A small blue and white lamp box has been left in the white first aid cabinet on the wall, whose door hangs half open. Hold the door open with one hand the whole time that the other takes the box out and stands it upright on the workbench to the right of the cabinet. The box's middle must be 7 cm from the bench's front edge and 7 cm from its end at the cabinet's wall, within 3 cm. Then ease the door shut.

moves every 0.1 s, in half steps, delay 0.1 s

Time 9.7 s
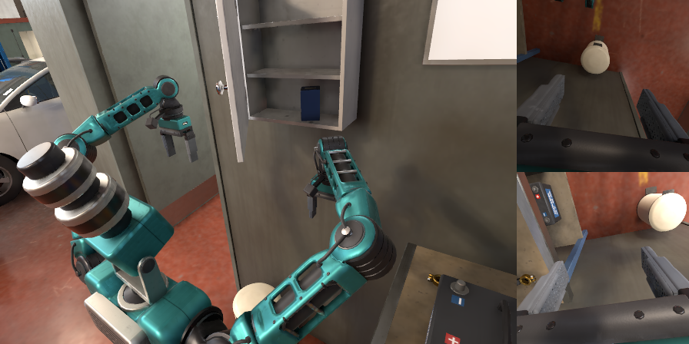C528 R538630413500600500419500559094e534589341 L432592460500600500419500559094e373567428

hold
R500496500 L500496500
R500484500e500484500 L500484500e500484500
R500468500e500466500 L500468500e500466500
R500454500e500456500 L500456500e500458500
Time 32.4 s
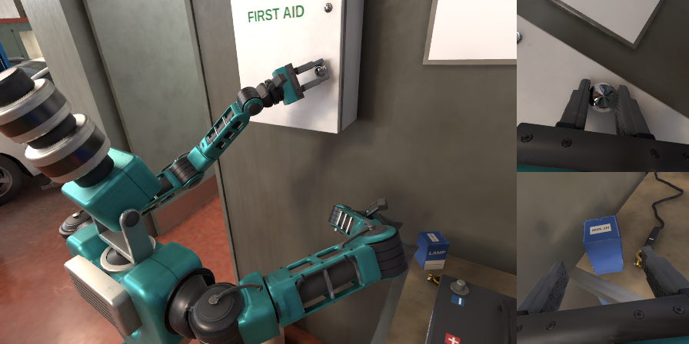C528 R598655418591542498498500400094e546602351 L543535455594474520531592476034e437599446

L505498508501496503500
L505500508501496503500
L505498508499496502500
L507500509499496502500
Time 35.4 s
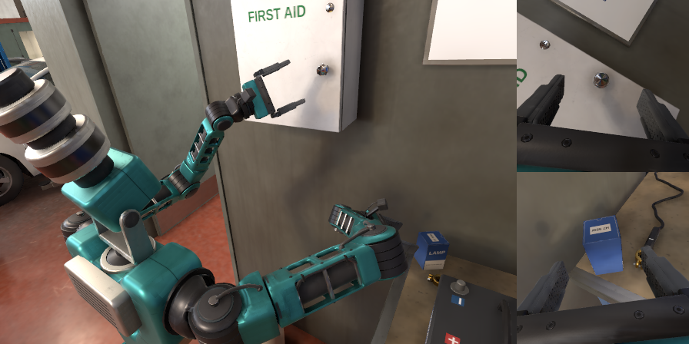C528 R597655417591542498497500400094e546602351 L522539445593474524531592478094e430611453

hold
hold
hold
hold
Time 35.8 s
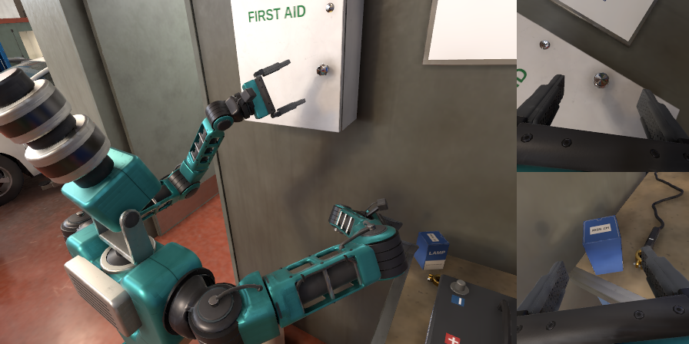C528 R597655417591542498498500400094e546602351 L522539445593474524531592478094e430611453

hold
hold
hold
hold
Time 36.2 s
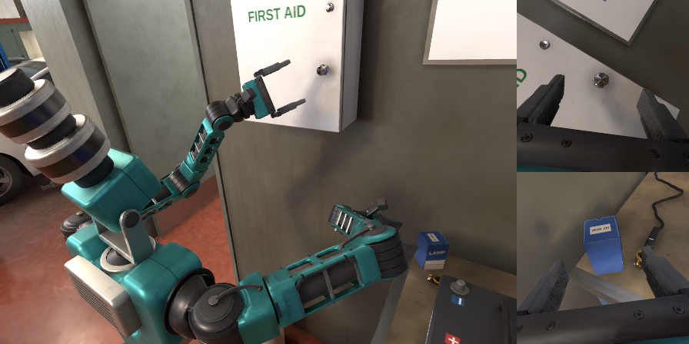C528 R597655417591542498498500400094e546602351 L522539445593474524531592478094e430611453

done
